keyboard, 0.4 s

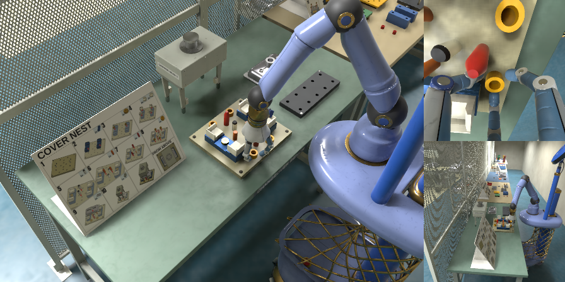R 145 1109 891, 0 100 -2, 44 -2 -90, 39, tips 0 -27 146, 24 14 146, -24 14 147. Base. Camera 1146, 0 76 65, 100 0 0

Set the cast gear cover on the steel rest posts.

> a1 r54 w5 e1
